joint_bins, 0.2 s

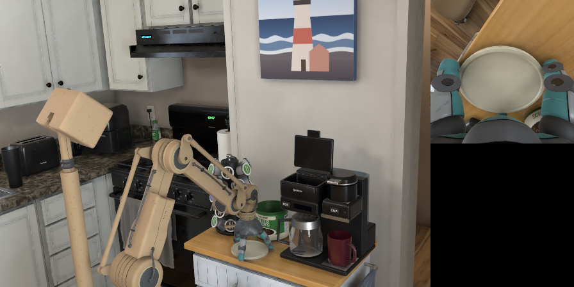R joints 4 30 133 0 90 -17, 557 -39 896, 0 0 -100, 97 22 0, 133, tips 0 -81 119, 67 39 120, -70 41 118. Torso joints 32. Camera -832 -1015 1737, 76 60 -25, 61 -79 -6

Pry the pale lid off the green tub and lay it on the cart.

128 128 128 128 128 128 255 129 120 123 136 131 125 120 132 124 128
